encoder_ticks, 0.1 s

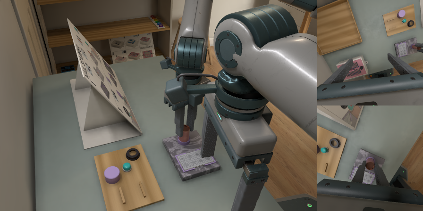R joints 109 37 -125 111 -83 64 -48, 566 -209 72, 0 0 -100, -91 -43 1, 31. L joints 101 29 -85 98 -79 99 -110, 602 116 261, 0 0 -100, 0 -100 0, 128. Torso joints 669. Camera 760 378 658, -15 -76 -63, -98 19 0
3283,2468,629,3306,1098,2772,1507,31,3201,2376,1080,3160,1150,3171,797,128,669

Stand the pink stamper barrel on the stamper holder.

3271,2467,625,3306,1084,2762,1514,26,3201,2376,1080,3160,1150,3171,797,128,669
